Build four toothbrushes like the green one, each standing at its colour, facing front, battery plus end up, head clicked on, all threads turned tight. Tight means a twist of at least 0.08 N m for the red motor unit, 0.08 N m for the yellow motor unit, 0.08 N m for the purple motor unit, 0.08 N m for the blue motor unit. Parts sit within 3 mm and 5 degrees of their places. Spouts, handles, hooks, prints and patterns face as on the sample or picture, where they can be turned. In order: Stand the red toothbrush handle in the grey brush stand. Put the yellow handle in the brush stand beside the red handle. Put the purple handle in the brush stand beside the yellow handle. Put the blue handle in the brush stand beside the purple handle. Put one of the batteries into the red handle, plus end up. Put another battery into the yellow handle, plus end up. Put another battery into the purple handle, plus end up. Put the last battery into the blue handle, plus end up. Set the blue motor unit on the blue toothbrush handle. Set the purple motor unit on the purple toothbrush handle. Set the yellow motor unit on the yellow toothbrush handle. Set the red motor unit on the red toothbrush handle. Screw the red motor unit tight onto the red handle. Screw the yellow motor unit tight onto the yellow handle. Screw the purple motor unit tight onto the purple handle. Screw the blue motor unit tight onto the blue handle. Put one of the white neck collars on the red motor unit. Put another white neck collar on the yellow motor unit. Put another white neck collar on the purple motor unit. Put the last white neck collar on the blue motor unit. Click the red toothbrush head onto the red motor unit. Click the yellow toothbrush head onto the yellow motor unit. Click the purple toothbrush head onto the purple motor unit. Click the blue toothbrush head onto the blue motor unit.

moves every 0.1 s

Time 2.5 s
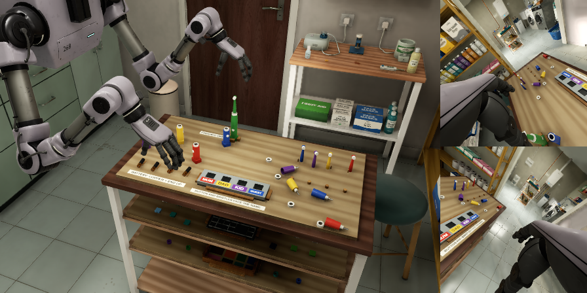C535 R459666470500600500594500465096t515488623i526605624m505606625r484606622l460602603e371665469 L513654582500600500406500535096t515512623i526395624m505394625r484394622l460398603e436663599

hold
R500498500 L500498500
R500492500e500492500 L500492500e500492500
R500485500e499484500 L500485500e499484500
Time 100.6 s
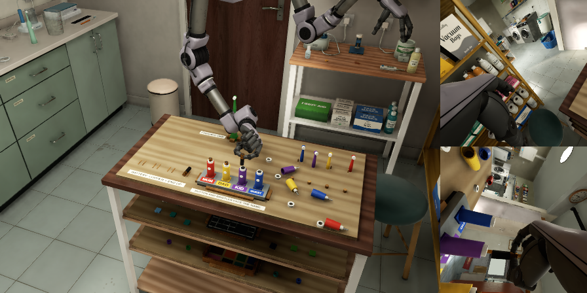C535 R519699513443527422571469437001t515534608i522556609m505545562r488543556l472540551e476643603 L663624608500600500425500566096t515512623i526395624m505394625r484394622l460398603e597633651

hold
hold
R500500500
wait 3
R500501500498500501500
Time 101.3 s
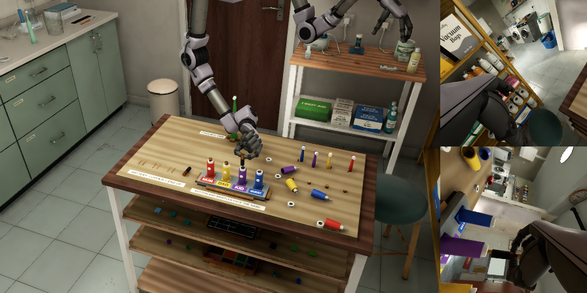C535 R519699513443526422571469437002t515534608i522556609m505545562r488543556l472540551e476643603 L663624607500600500425500566096t515512623i526395624m505394625r484394622l460398603e597633651

R501504500492500501500
R502506500489500501500
R502506500492500501500
R501506500
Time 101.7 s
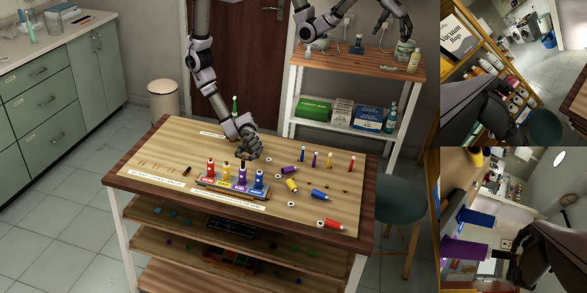C535 R519701513443516420572463441002t515534608i522556609m505545562r488543556l472540551e480644598 L663624607500600500425500566096t515512623i526395624m505394625r484394622l460398603e597633651

R500506500
R500506500
R500505500
R500506500
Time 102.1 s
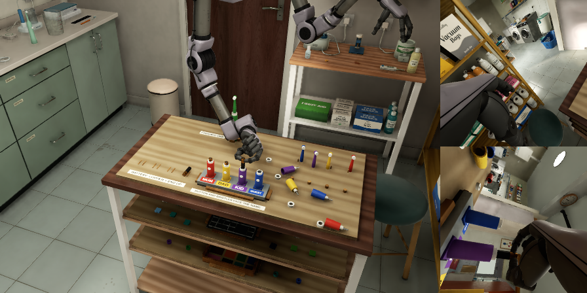C535 R519703513443516420572463441002t515534608i522556609m505545562r488543556l472540551e482644597 L663624607500600500425500566096t515512623i526395624m505394625r484394622l460398603e597633651

R500506500
R500506500
R500506499
R500506499
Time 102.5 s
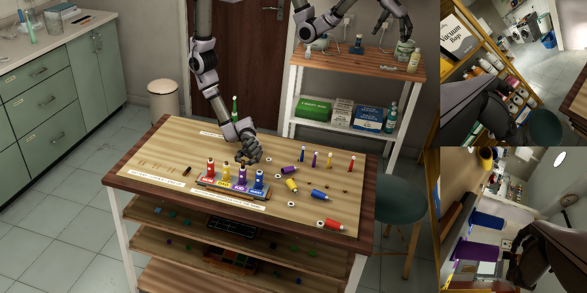C535 R519706513443516420572463441002t515534608i522556609m505545562r488543556l472540551e484644595 L663624608500600500425500566096t515512623i526395624m505394625r484394622l460398603e597633651

R500506500
R500506501
R500506500
R500506500
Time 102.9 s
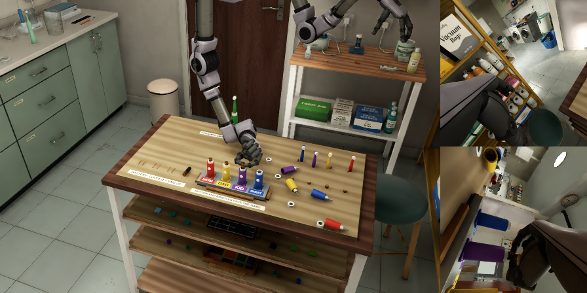C535 R519708513443516420572463441002t515534608i522556609m505545562r488543556l472540551e486644593 L663624608500600500425500566096t515512623i526395624m505394625r484394622l460398603e597633651

R500506500
R500506500
R501506500
R500505500
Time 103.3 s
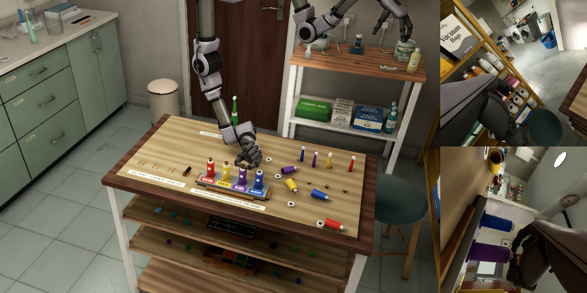C535 R520710513443516419572463442001t514534608i522556609m505545562r488543556l472540551e489644591 L662624607500600500425500566096t515512623i526395624m505394625r484394622l460398603e597633651

R500500500
hold
hold
R500500500
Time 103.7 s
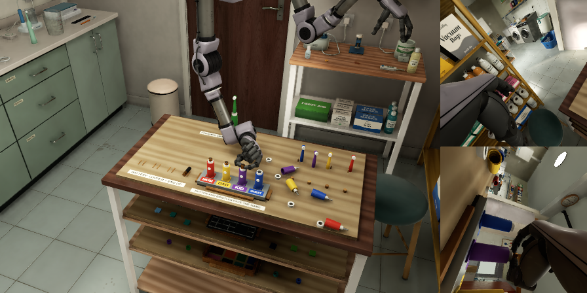C535 R520710513443516420572463441001t515534608i522556609m505545562r488543556l472540551e488644591 L662624607500600500425500566096t515512623i526395624m505394625r484394622l460398603e597633651

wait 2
Rt504513493i499488492
R500499500t502506498i500494497
Rt500499500i500499500
Ri500501500
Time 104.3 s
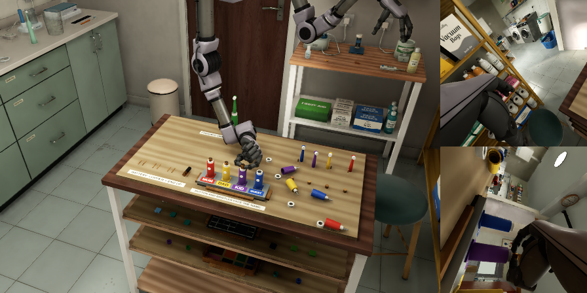C535 R519710513443517420572463441003t515533608i522556609m505545562r488543556l472540551e488644591 L663624607500600500425500566096t515512623i526395624m505394625r484394622l460398603e597633651

hold
Rt500500499i500501499
Rt500498499i500502499
Rt501494500i501507500m500499502r500499502l500499502
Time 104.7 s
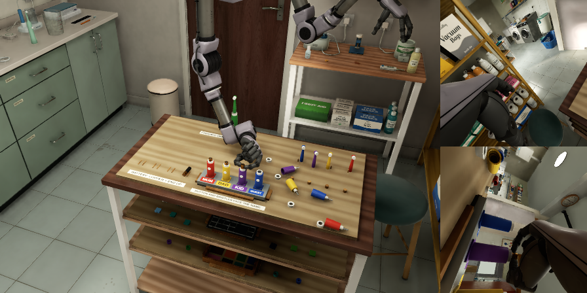C535 R519710513443516420572463441006t514531607i522558609m505545562r488543556l472540551e488644591 L663624607500600500425500566096t515512623i526395624m505394625r484394622l460398603e597633651

Rt501493501i501508500m500498507r500499505l500499504
Rt501496501i501505501m500498507r500498506l501498505
Rt500501500m500499507r500498506l500498505
Rt500502500m500500505r500499505l500499504
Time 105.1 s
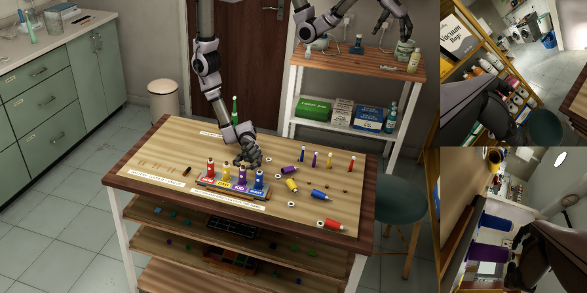C535 R519710513443516420572463441013t515526608i523565610m505543570r489540562l473538556e488644591 L663624607500600500425500566096t515512623i526395624m505394625r484394622l460398603e597633651

Rl500500503
Rm500501502
R500494500
R500485500m500500501
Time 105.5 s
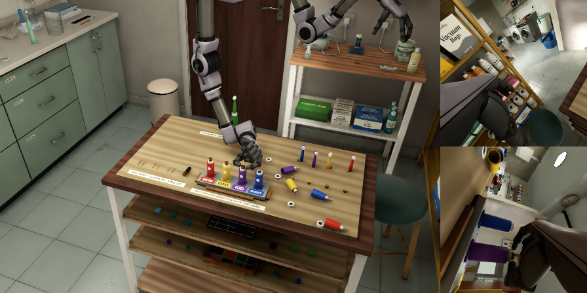C535 R520709513443517420572463441012t515528608i523565610m505544574r489540566l473538559e487644592 L663624607500600500425500566096t515512623i526395624m505394625r484394622l460398603e597633651

R494480494504502500500
R485483485511505498500
R479488477516506497500
R477493475518505496500
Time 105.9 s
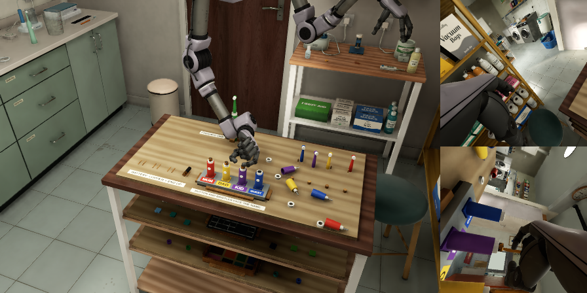C535 R514703508439528426568470433012t515528608i523565610m505543574r489540566l473538559e477643597 L662624607500600500425500566096t515512623i526395624m505394625r484394622l460398603e597633651

R476497475518505496500
R476500476518504496500
R475501476518504495500
R474502477518503494500
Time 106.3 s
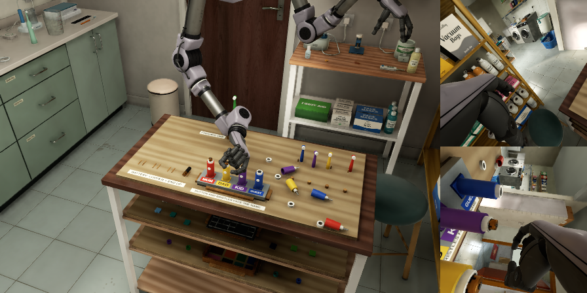C535 R504703499437550440562485423012t515528608i523565610m505543574r489540566l473538559e468642594 L663624607500600500425500566096t515512623i526395624m505394625r484394622l460398603e597633651

R474504478518503493500
R474505480518502493500
R472506482518501492500
R471507484518501492500
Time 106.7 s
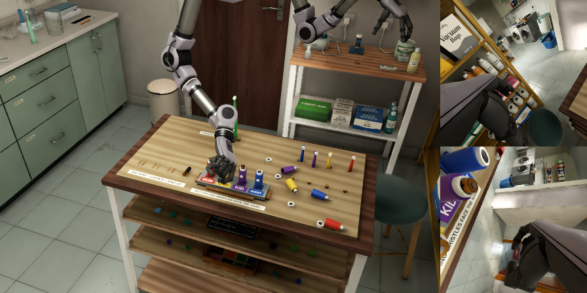C535 R493706491442569457559499419012t515528608i523565610m505543574r489540566l473538559e459639587 L663624607500600500425500566096t515512623i526395624m505394625r484394622l460398603e597633651

R471509488518501491500
R470510492517500490500
R470512499517499489500
R471513506517499489500
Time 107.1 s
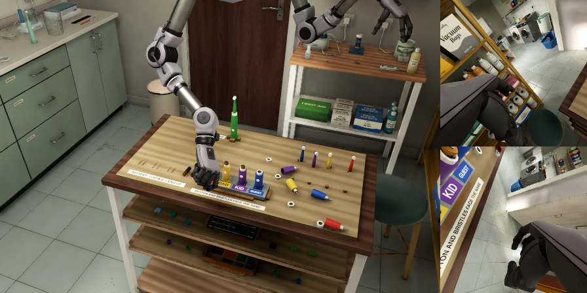C535 R481710488453585476560511421012t515528608i523565610m505543574r489540566l473538559e447631578 L662624607500600500425500566096t515512623i526395624m505394625r484394622l460398603e597633651

R475513513516499488500
R477514519515499488500
R480514524515499488500
R484513528515499487500
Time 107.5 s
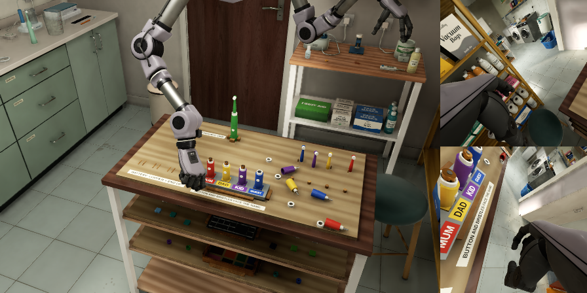C535 R472716496468595494564517425012t515528608i523565610m505543574r489540566l473538559e436623574 L662624607500600500425500566096t515512623i526395624m505394625r484394622l460398603e597633651

R488512531515499486500
R489512532514499486500
R491513534514498485500
R492513536514499485500
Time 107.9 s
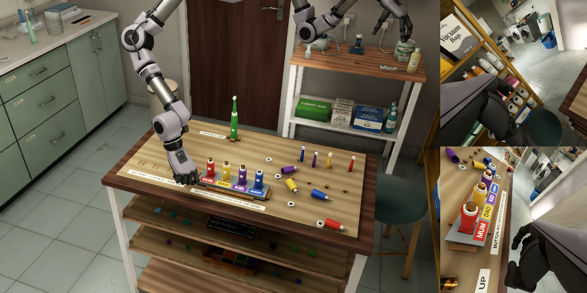C535 R469722510487598513570518431012t515528608i523565610m505543574r489540566l473538559e429616573 L663624608500600500425500566096t515512623i526395624m505394625r484394622l460398603e597633651

R493513538513500485500
R493513539513500485500
R495513536512500486500
R497512531511500488500
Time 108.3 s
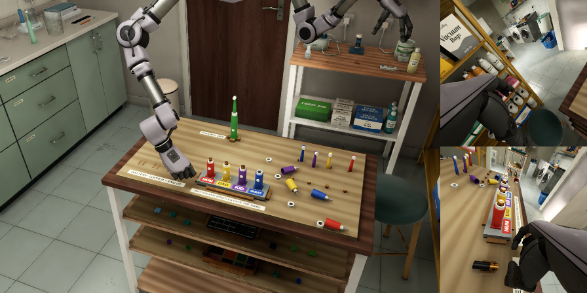C535 R466727526507595529573515434012t515528608i523565610m505543574r489540566l473538559e426612571 L662624607500600500425500566096t515512623i526395624m505394625r484394622l460398603e597633651

R499510524508500490500
R500507515505500494500
R501503506
R501501501501500499500
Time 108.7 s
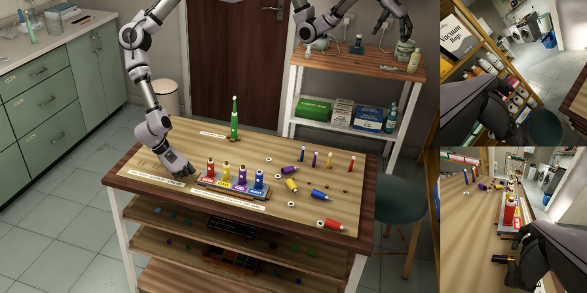C535 R467730533516592536574513434012t515528608i523565610m505543574r489540566l473538559e428614570 L663624607500600500425500566096t515512623i526395624m505394625r484394622l460398603e597633651

hold
R500500500
hold
R500503500501501500500
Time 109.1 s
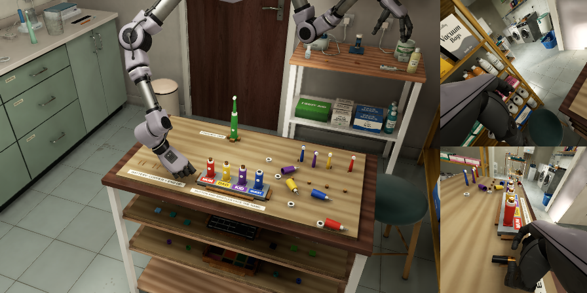C535 R467730533517592537574513434012t515528608i523565610m505543574r489540566l473538559e428614570 L663624607500600500425500566096t515512623i526395624m505394625r484394622l460398603e597633651

R500509500
R501512500501501500500t500503500i500496500
R501512500t500504500i499495500
R500510499t500504500i499495500
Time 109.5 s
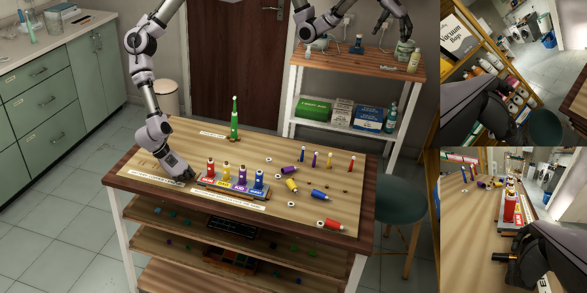C535 R467734533517591537574513434007t515531608i522561610m505543574r489540566l473538559e432618570 L663624608500600500425500566096t515512623i526395624m505394625r484394622l460398603e597633651

R500507500t500503500i499495500
R501505500t500502500i499495500
R499504501t500502500i500496500
Rt500499500i500500501
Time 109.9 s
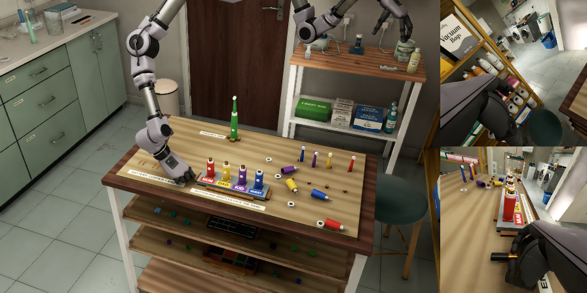C535 R467735532517591537574513434004t516532608i522557609m505543574r489540566l473538559e434620570 L663624607500600500425500566096t515512623i526395624m505394625r484394622l460398603e597633651

Rt501506498i500496498m500500499r500500499l500500499
Rt501512495i499490494m500500497r500500497l500500497
Rt502517493i499486492
Rt501516493m500500497r500500497l500500498
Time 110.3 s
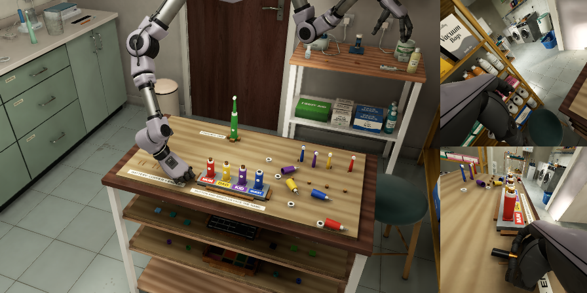C535 R467736532517591537574513434002t516533607i522556608m505543571r489540563l473538556e434620570 L662624607500600500425500566096t515512623i526395624m505394625r484394622l460398603e597633651

Rt501516493i499486492m500500497r500500497l500500498
Rm500500497l500500498
R499498501m500500497r500500497l500500498
R499488501
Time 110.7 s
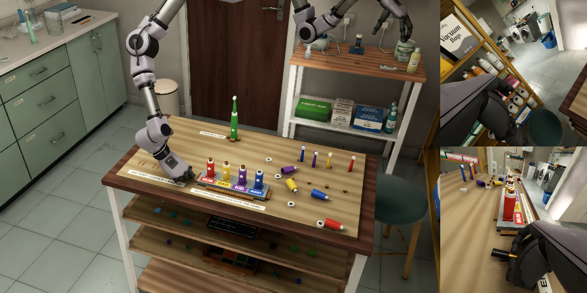C535 R467735532517591537574514434002t515533608i522556609m505544568r489540559l473538554e433620570 L663624608500600500425500566096t515512623i526395624m505394625r484394622l460398603e597633651

R498476500498497503500t501514494i499487493m500500497r500501497l500501498
R497464497495491506500t501509496i499491495m500500497l500501498
R500459495492488508500t502506498i500494497m500500497r500501498l500501498
R505459493490488509500t502508496i499492495m500501498r500501499
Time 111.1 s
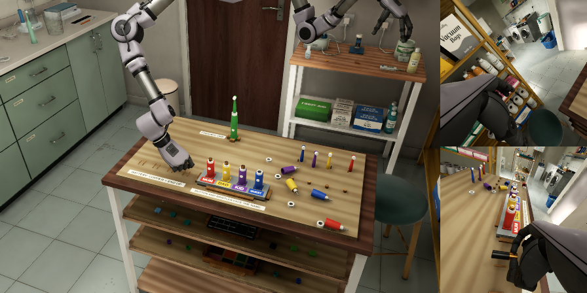C535 R466721531504595531580516442002t515533608i522556609m505544564r488541557l473539552e422607569 L662624607500600500425500566096t515512623i526395624m505394625r484394622l460398603e597633651

R512462493489489508500t502510495i499490494m500501498r500501499l500501499
R517468493488491507500t503512494i499489493r500501499
R521473492487493507500t503514493i499487492l500501499
R525476492486495507500t503515493i499486491r500501500
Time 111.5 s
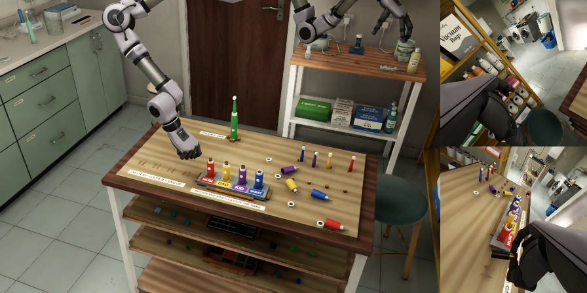C535 R472708527490598514585516449002t515533608i522556609m505545563r488543555l472540551e416598570 L663624608500600500425500566096t515512623i526395624m505394625r484394622l460398603e597633651

R529478491484496507500t503516492i499485490
R532480492483497507500
R535482492481498507500
R535485491481500506500
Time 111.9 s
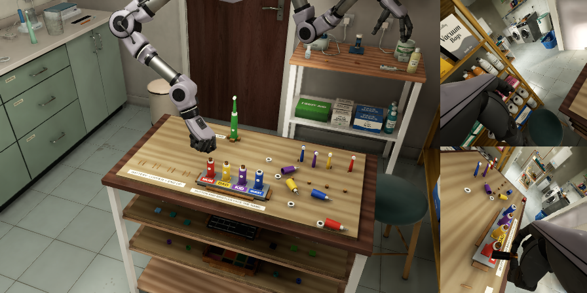C535 R485700522480597490585512449001t514534608i522555609m505545563r488543556l472540550e419606580 L662624607500600500425500566096t515512623i526395624m505394625r484394622l460398603e597633651

R535487492481501506500t504514493i499487491
R536489492481502505500t504513494i499488492
R536492493481503505500t504514493i499487491
R535494492481504504500t504512494i499488493
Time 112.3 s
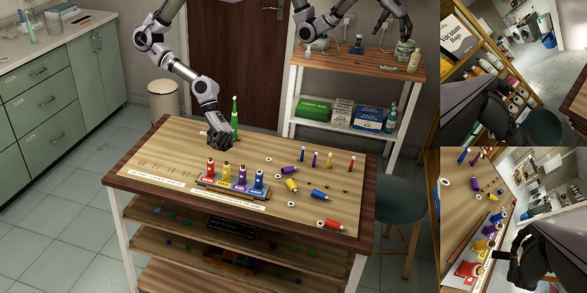C535 R499695518472590466583504444001t514534608i522555609m505545563r488543556l472540550e434624598 L662624607500600500425500566096t515512623i526395624m505394625r484394622l460398603e597633651

R534495493481504504500t503511495i499490494
R532496493482505504500t504512494i499488493
R533498493482505504500t503508496i499492495
R533500492481505504500t503506497i500494496m500501500
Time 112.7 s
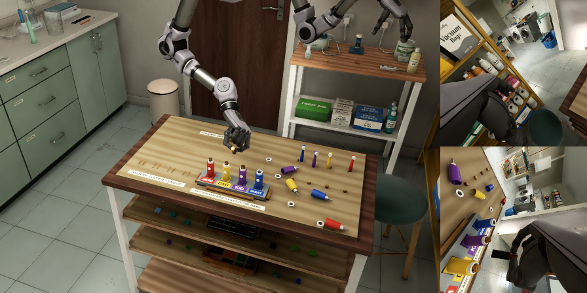C535 R513694515464577447578494438002t515533608i522556609m505545563r488543556l472540550e454635609 L663624608500600500425500566096t515512623i526395624m505394625r484394622l460398603e597633651

R532501492481505504500t502507497i499493496
R531503492482506503500
R530505492482506503500t502507497i500494496
R529507491482506504500
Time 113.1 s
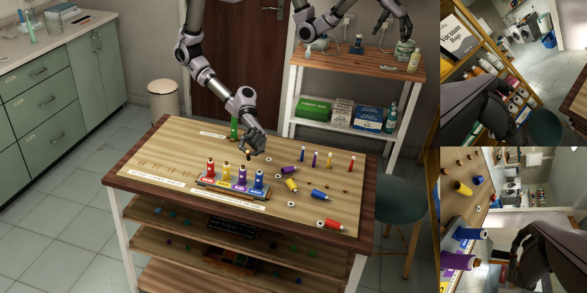C535 R525695511455559433573481435003t515533608i522556609m505545563r488543556l472540550e470641608 L662624607500600500425500566096t515512623i526395624m505394625r484394622l460398603e597633651

R528509492483506504500t502509496i499492495
R523511493485506503500t502510495i499490494
R516513495487505503500t502512494i499489493
R509510497492503502500t503514493i499488492
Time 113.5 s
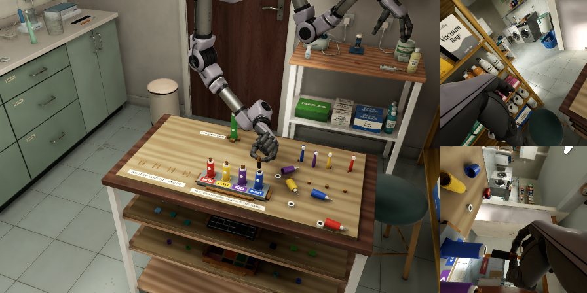C535 R533699508447542426569471434002t515533608i522556609m505545563r488543556l472540550e484644601 L663624607500600500425500566096t515512623i526395624m505394625r484394622l460398603e597633651

R504506499497501501500t503515493i499486491
Rt504516492i499485490
Rt503512494i499489493
R500499500500500500500t502507497i499494496r500500499
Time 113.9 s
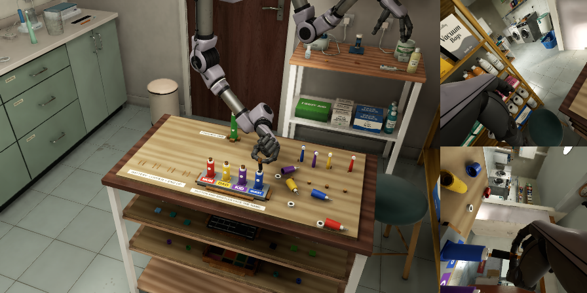C535 R534700508447541426569470434002t515533608i522556609m505545563r488543556l472540550e486644599 L663624607500600500425500566096t515512623i526395624m505394625r484394622l460398603e597633651

hold
hold
hold
hold
R500502500497500503500
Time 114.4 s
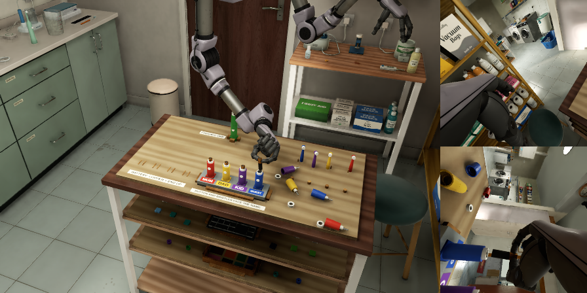C535 R534699508447541426569470434003t515533608i522556609m505545563r488543555l472540550e486644600 L663624607500600500425500566096t515512623i526395624m505394625r484394622l460398603e597633651

R501504501493500509500
R502506501492500511500
R502507500
R501506500499500502500
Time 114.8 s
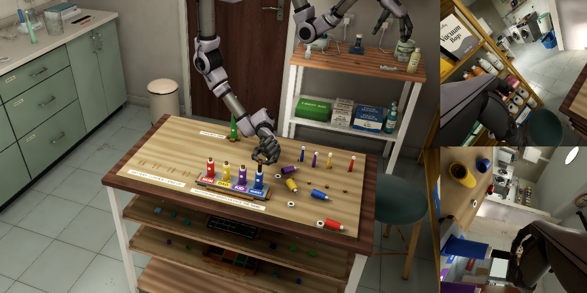C535 R534701508443528423572473436003t515533608i522556609m505545563r488543555l472540550e490644596 L663624608500600500425500566096t515512623i526395624m505394625r484394622l460398603e597633651

R499506500
R500506500
R500506499
R500506500
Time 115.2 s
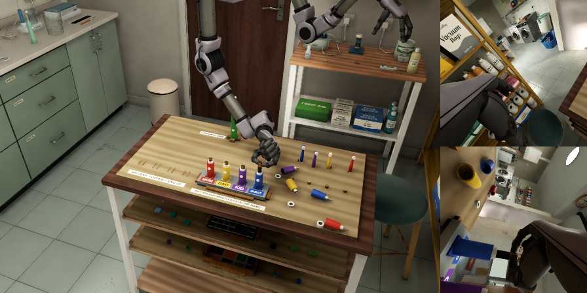C535 R534703508443528423572473436003t515533608i522556609m505545563r488543555l472540550e491644595 L663624607500600500425500566096t515512623i526395624m505394625r484394622l460398603e597633651

R500506500
R500506500
R500506500
R500506500
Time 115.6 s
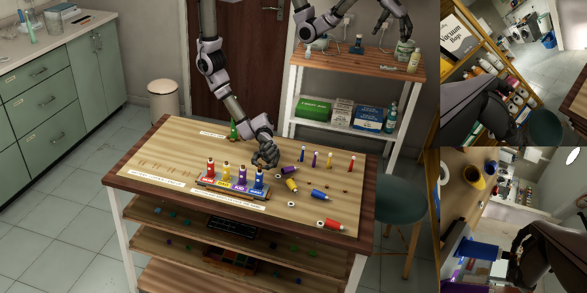C535 R534706508443528423572473436003t515533608i522556609m505545563r488543555l472540550e492644593 L663624607500600500425500566096t515512623i526395624m505394625r484394622l460398603e597633651

R500506500
R500506500
R500507500
R500506500
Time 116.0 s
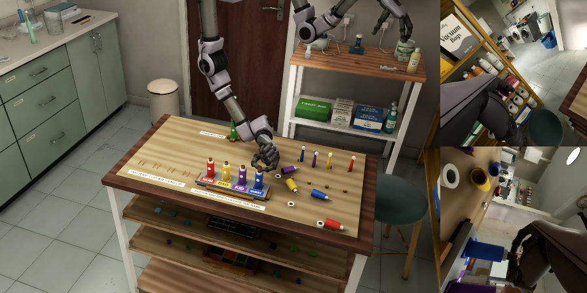C535 R534709508443528423572473436003t515533608i522556609m505545563r488543555l472540550e494644591 L663624608500600500425500566096t515512623i526395624m505394625r484394622l460398603e597633651

R500506499
R500506500
R500506500
R500500500i499492496r500500501
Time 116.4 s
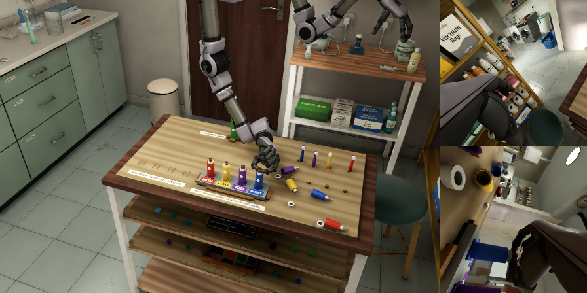C535 R534710508443528423572472436003t515533608i522556608m505545563r488543555l472540550e496644589 L663624607500600500425500566096t515512623i526395624m505394625r484394622l460398603e597633651

R499500501t503508497
hold
R500500500i499492495
hold
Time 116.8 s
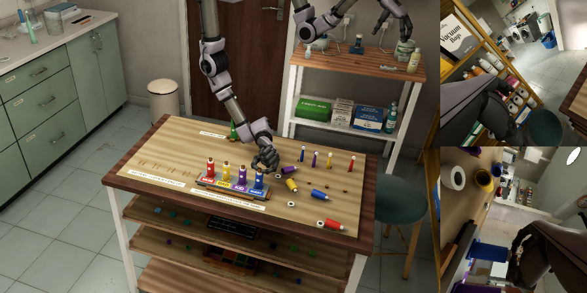C535 R534710508443528423572473436003t516533608i522556609m505545563r488543556l472540550e495644590 L663624607500600500425500566096t515512623i526395624m505394625r484394622l460398603e597633651

hold
Rt502506497i500494496
R500499500t501502499i500498499
Rt500499500i500501500
hold
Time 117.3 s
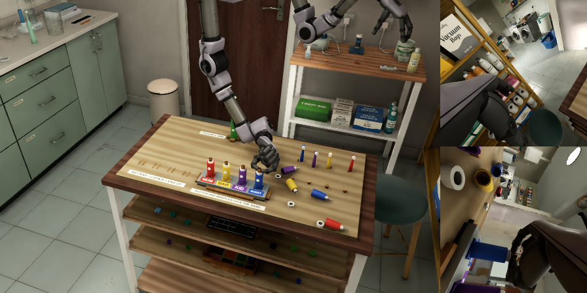C535 R534710508443528423572473436004t516532608i522556609m505545563r488543556l472540550e495644590 L663624607500600500425500566096t515512623i526395624m505394625r484394622l460398603e597633651

Rt500499500i500501500
Rt500499500i500501500
Rt500497500i500503500
Rt500494500i501507500m500499503r500499503l500499503
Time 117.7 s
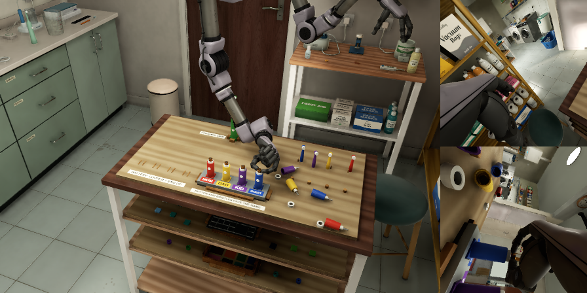C535 R534710508443528423572473436006t515531608i522558609m505545563r488543556l472540550e495644590 L663624607500600500425500566096t515512623i526395624m505394625r484394622l460398603e597633651

Rt500496500m500498507r500498506l500499504
Rt500499500m500498507r500497507l500499504
R500491500m500499507r500498506l500499505
R500477500m500500505r500499504l500499504
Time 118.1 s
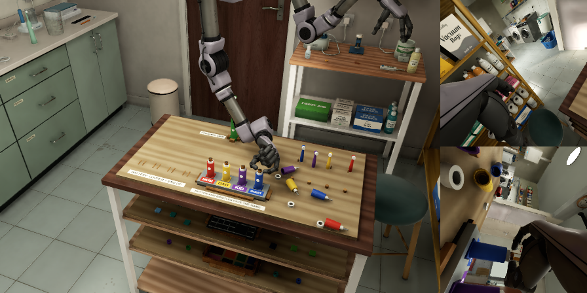C535 R534709508443528423572473436012t516527608i522565609m505543571r489540563l473539556e494644591 L663624607500600500425500566096t515512623i526395624m505394625r484394622l460398603e597633651

R499467501l500499504
R500463501
R500472500m500500501r500500501
R500486500
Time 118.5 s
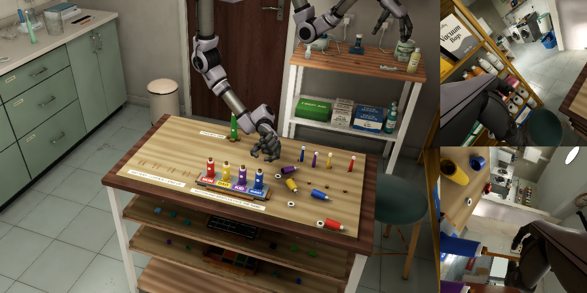C535 R534696508443529423572473436012t516528608i522565609m505543574r489540565l473538559e487644599 L663624608500600500425500566096t515512623i526395624m505394625r484394622l460398603e597633651

hold
hold
hold
B502498505
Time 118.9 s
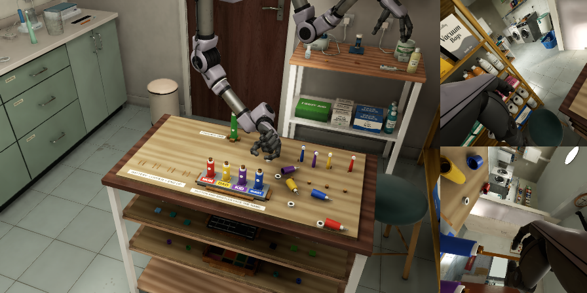C535 R534695508443528423572473436012t516528608i522565609m505543574r489540566l473538559e487644600 L663624608500600500425500566096t515512623i526395624m505394625r484394622l460398603e597633651

B508494518
B517488535
B526483551
B532479563
